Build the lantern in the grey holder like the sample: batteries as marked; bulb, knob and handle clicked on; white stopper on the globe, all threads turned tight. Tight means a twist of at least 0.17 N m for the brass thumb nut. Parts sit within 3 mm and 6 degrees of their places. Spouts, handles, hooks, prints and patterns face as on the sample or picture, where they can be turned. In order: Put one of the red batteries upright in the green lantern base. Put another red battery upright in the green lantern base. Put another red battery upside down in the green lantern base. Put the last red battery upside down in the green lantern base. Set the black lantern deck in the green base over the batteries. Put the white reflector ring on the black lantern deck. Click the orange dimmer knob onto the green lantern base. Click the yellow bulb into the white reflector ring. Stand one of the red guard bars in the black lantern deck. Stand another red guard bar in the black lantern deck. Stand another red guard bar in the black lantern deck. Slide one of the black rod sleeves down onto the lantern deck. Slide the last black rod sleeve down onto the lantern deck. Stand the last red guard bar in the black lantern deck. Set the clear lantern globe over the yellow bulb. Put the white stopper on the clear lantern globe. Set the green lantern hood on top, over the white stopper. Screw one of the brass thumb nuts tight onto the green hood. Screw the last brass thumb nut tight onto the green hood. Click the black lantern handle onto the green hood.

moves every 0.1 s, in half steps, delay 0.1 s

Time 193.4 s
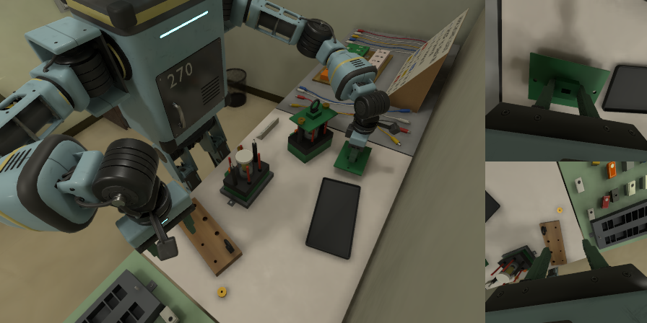C549 R456621301500600500429500430061e378574305 L575676396500600500448500415041e550603466

L409452449
L408454451500502500500
L407454455500502500500e496484470
L404452461500504500500
L401452466
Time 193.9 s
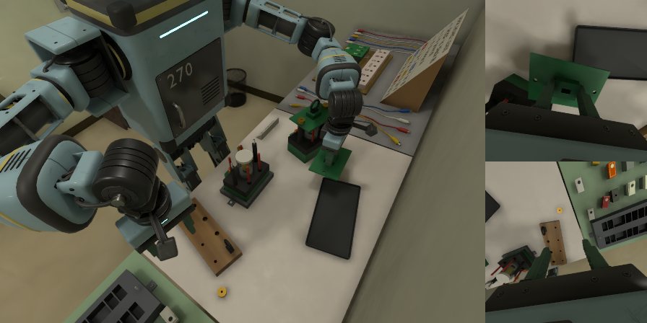C549 R456621301500600500429500430061e378574305 L550663384501600500446501416041e549599460

L399454473500502503500
L400454479500502503500
L397454485500504500500
L397454490
L397452496500502500500e487486465
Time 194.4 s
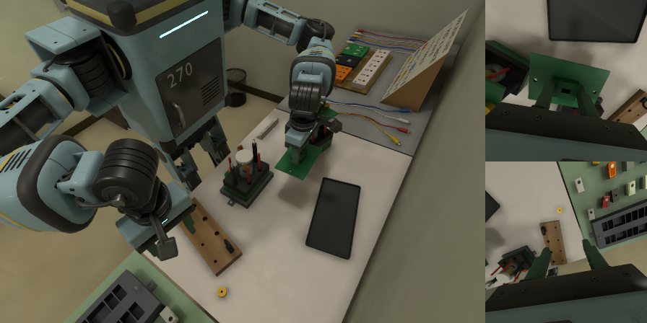C549 R456621301500600500429500430061e378574305 L523651378501600500444500417041e546598451

L397454502501504501500e486484463
L395454509e481488462
L397456513500502500500e479492459
L400462513500502500500e477488458
L410474512e480472458
